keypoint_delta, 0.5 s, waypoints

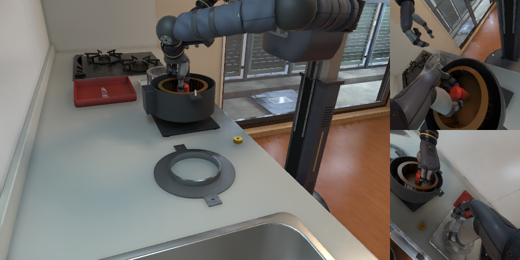R -10 249 1163, 0 100 0, -85 0 -52, 33, tips 15 23 124, 24 70 125, 7 71 126, -10 40 66, -22 39 60. L -35 335 918, 1 100 -1, -12 -1 -99, 31, tips 15 -23 124, 23 -70 125, 5 -67 125, -10 -43 56, -22 -42 51. Base. Camera 454, 1 47 88, 100 -2 0

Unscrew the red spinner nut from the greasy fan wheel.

R501500500504500503496500498t500500500i500500500m500500500r500500499l501501499 L503498500527500525470500476t502474493i499511497m501512495r500503505l501501504 B500500500
